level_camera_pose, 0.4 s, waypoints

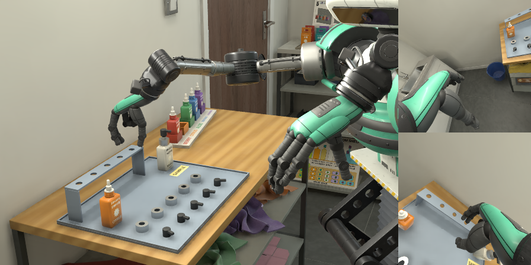R -190 474 1250, 1 100 0, -91 0 41, 45, tips 15 17 124, 23 77 126, 6 76 126, -10 40 66, -22 39 59. L 165 362 766, 0 100 0, 99 0 15, 96, tips 15 12 123, 21 -106 124, 4 -106 125, -13 -107 122, -28 -104 102. Base. Camera 636, -1 34 94, 100 3 0
R452619562501600500409500541045t500500500i500500500m500500500r500500500l500500500 L541590441500600500599500515096t500500500i500500500m500500500r500500500l500500500 B500500500

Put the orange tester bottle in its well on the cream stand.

R444622526500600500410500544045
